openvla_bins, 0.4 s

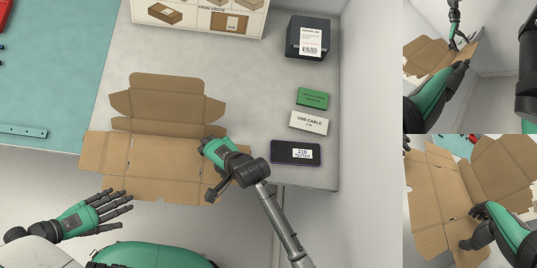R 34 80 1033, -1 33 94, -61 -75 25, 70, tips 15 4 125, 21 89 126, 4 89 126, -13 90 122, -28 90 109. L -264 240 1008, 23 21 95, -82 56 8, 30, tips 55 -104 75, 27 -143 97, 4 -154 101, -18 -144 97, -40 -121 88. Base. Camera 1829, 3 -34 -94

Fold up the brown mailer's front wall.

104 122 130 135 112 73 186 128 128 128 128 128 128 128 128 128 128 128 128 128 128 128 159 148 131 119 132 128 79 128 128 128 128 128 128 128 128 128 128 128 128 128 128 128 128 128 128
